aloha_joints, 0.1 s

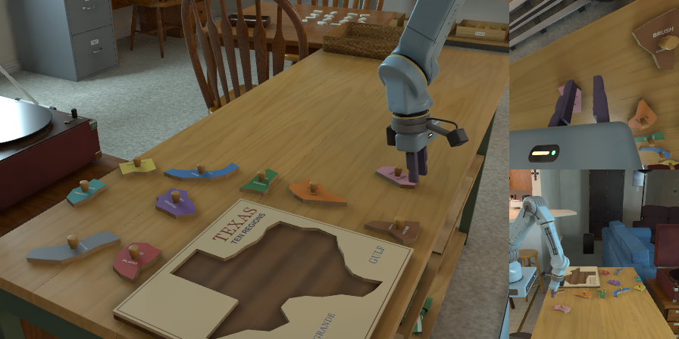R joints 31 35 1 125 -18 37 -22, 378 -199 60, -21 4 -98, 17 99 1, 27. Torso joints 516. Base. Camera 205 698 530, 44 -77 -47, -87 -49 0
[0.538, 0.610, 0.018, 2.175, -0.314, 0.652, -0.392, 0.37, 0.516, 0.000, 0.000, 0.000]

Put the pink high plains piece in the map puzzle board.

[0.541, 0.614, 0.017, 2.165, -0.310, 0.660, -0.391, 0.37, 0.516, 0.000, 0.000, 0.000]
